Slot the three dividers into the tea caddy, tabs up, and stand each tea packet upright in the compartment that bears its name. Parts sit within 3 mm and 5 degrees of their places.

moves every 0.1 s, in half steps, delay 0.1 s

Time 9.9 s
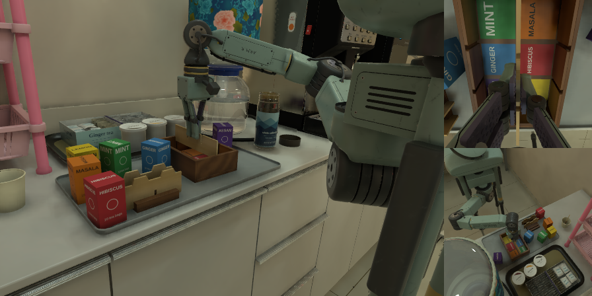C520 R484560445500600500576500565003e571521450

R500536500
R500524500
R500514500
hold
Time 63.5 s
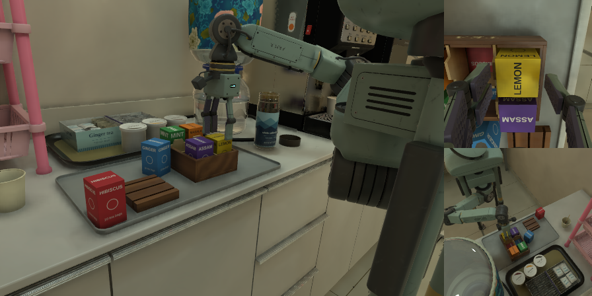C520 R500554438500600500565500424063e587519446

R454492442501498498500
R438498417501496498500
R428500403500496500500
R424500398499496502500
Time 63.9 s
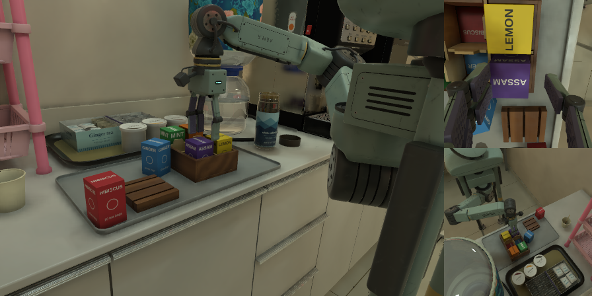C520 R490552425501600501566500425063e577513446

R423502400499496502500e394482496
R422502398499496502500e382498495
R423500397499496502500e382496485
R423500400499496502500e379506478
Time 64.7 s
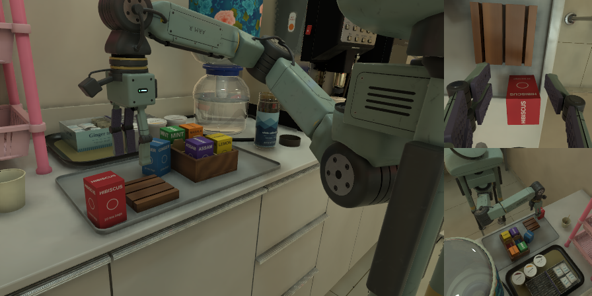C520 R457552382501600500571500430063e529509439

R456500444499498502500e435518468
R474502468e457526485
Re482516498
hold
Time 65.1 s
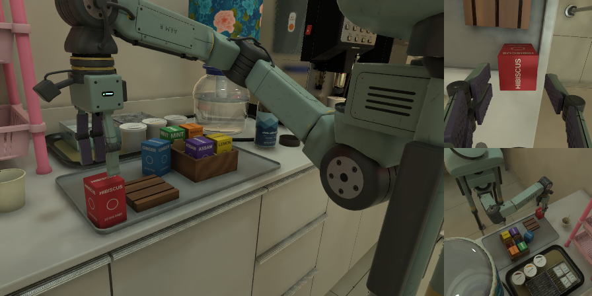C520 R449552372501600500572500430063e514511431

hold
hold
hold
R500516500
R500532500
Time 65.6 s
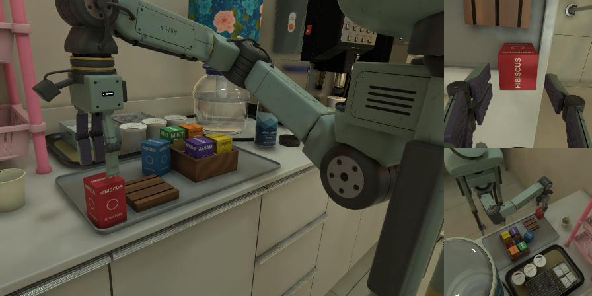C520 R449552372500600500572500430063e514512431

R499540502500498500500
R500534500
R500524500
R500512500
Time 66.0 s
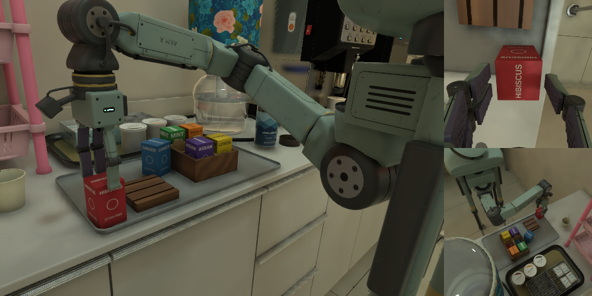C520 R449559372500600500573500431063e513515433

R500506500
R500502500
hold
R500498500500500500487
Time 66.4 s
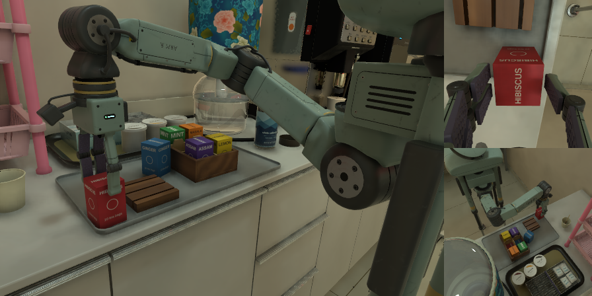C520 R449561372500600500573500431063e513516433

R500500500
hold
hold
hold
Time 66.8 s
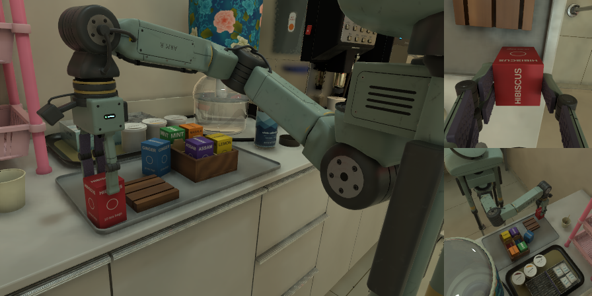C520 R449561372500600500573500431051e513516433

hold
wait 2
R504482508500496500500
R511456522500488500500
R526418554500470500500
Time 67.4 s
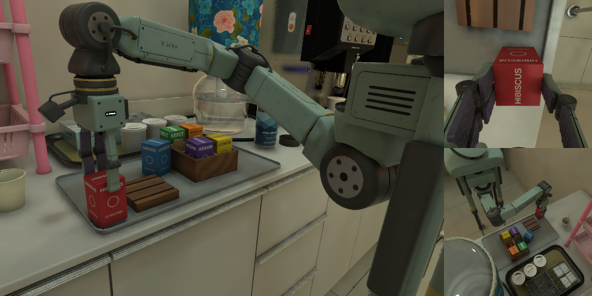C520 R449559373500600500574500433051e514515433

R539396585500454500500
R550398609500442500500
R556424617500436500500e580492535
R559456623501432498500e600486534
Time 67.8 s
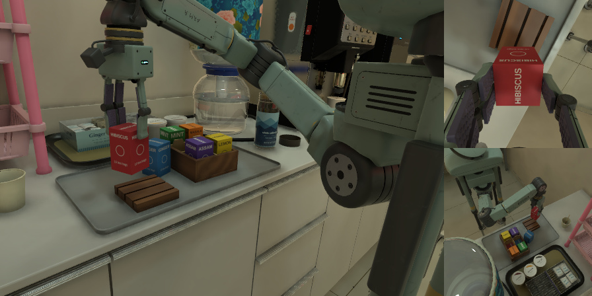C520 R458539391499600500592501461051e524513438

R559482623501432498500e603496534
R559498623501432498500e596504529
R558502624501430498500e599502521
R557500619503432499500e594494511
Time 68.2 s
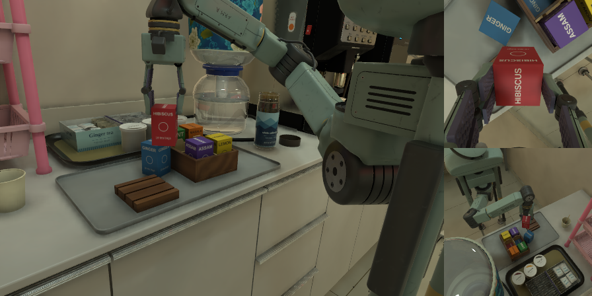C520 R471535416500600499600500509051e545512445

R558500621503432499500e590492503
R553500614501438498500e574498502
R546500599501444498500e555502501
R533500569501460498500e538496497
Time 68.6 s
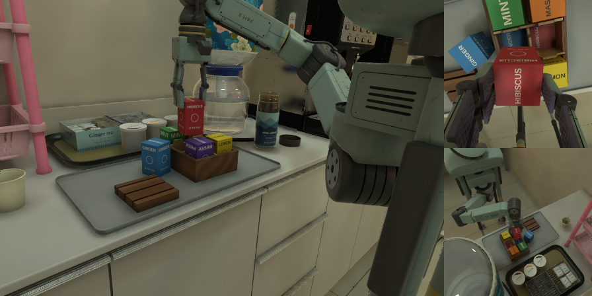C520 R483535440500600499585500553051e563512447

R517500536503478499500e521492495
R505500513e509490494
hold
R500500500500500500500
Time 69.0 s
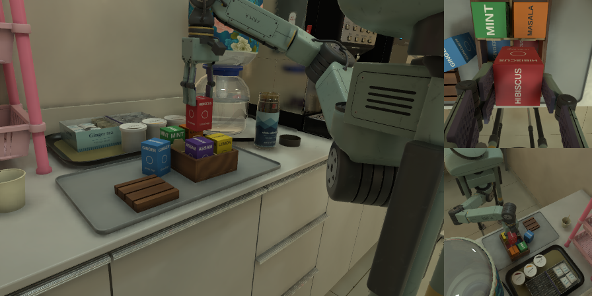C520 R486535447500600500576500565051e569511446

hold
hold
R509502508
R520508516
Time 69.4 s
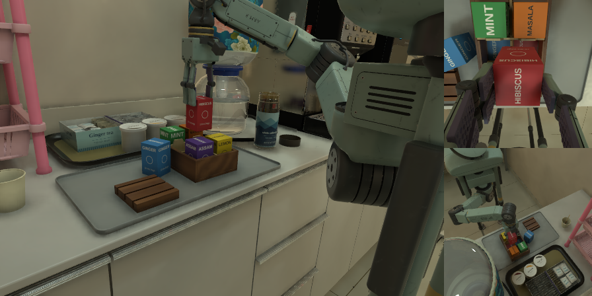C520 R486535447500600500576500565051e569511446

R520526516
R512544511
R505562506
R501568503
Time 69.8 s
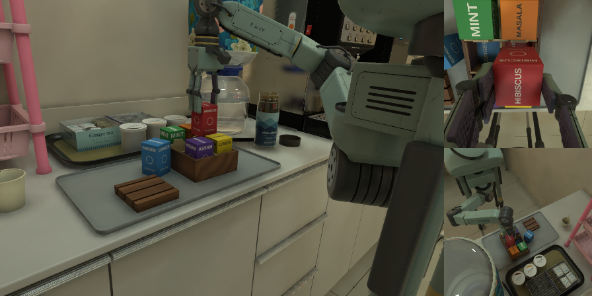C520 R490542450500600500576500565051e573514447

R500570500e521512502
R500560500e521494495
R502546501
R500530500
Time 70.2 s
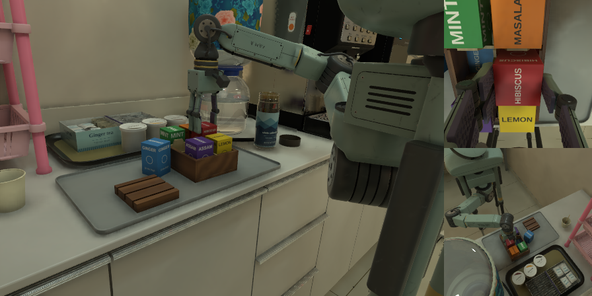C520 R490556451500600500576500565051e577517448

R500518500
R500510500
hold
hold
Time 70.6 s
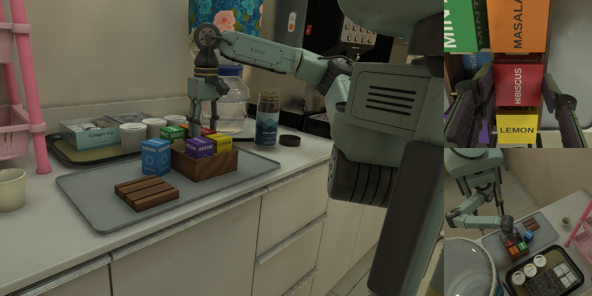C520 R490559451500600500576500565051e578519448

R500502500500500500512
hold
hold
hold
R500496500
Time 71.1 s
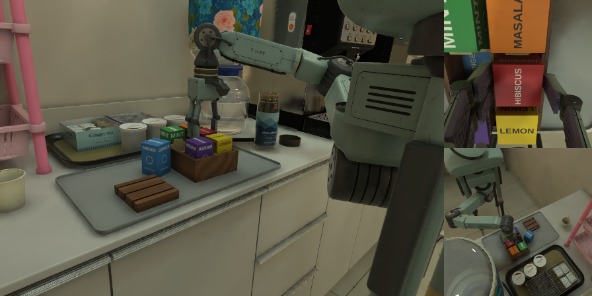C520 R490559451500600500576500565063e578519448

R500482500
R500466500
R498464499
R496470495
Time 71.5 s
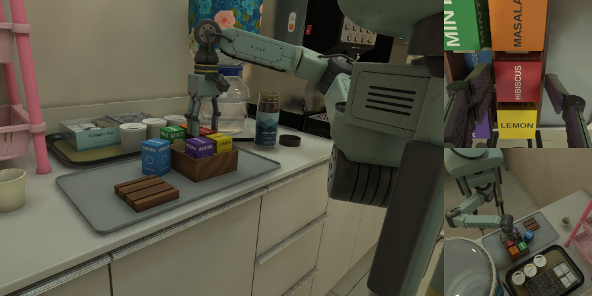C520 R490556451500600500576500565063e577518448

R481486485500494500500
R461496469500484500500
R431500446500474500500
R411500428500466500500
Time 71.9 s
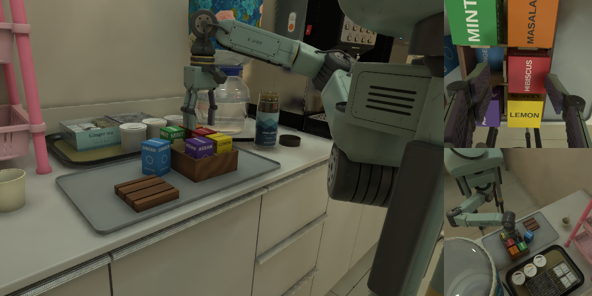C520 R486552447500600500573500569063e573516448

R404500420500464500500
R410500427500466500500
R428500442500474500500e424492487
R452500460500482500500
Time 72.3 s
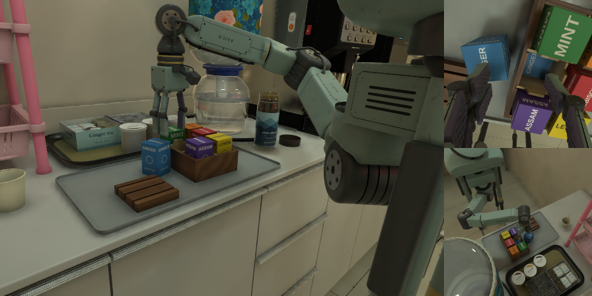C520 R467552432500600500554500584063e553515448

R479500481499490502500
hold
R499500502
hold
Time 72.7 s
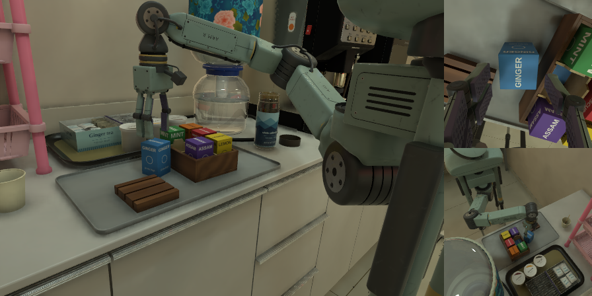C520 R461552427500600500546500589063e546514446

R500500500
hold
hold
hold
R500518500
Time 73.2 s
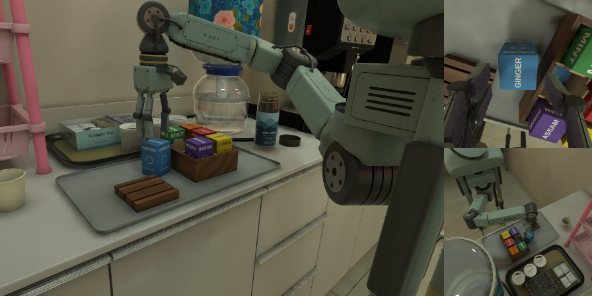C520 R461552427500600500546500589063e546514446

R500534500
R500540500
R500534500
R500522500
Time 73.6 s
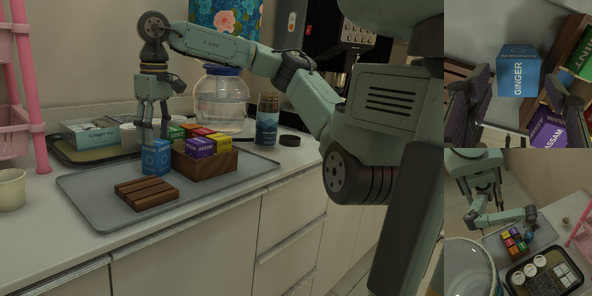C520 R461557427500600500546500589063e546517447

R500514500
R500506500500502500500
hold
hold
